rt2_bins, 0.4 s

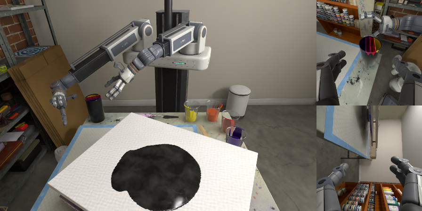R 738 -317 970, 73 67 -11, 8 8 99, 98, tips 0 -58 146, 12 57 147, -12 57 147. L 581 -145 1037, 47 -67 -58, -82 -57 0, 108, tips 0 63 146, 12 -62 147, -12 -62 147. Camera 1306 340 1463, -81 -26 -53, -29 96 -2

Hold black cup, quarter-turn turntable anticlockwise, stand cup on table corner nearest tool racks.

1 128 128 128 128 128 128 57 128 128 128 128 128 128 128 128 128 128 128 128 128 128 128 36 128 128 128 128 128 128 128 128 128
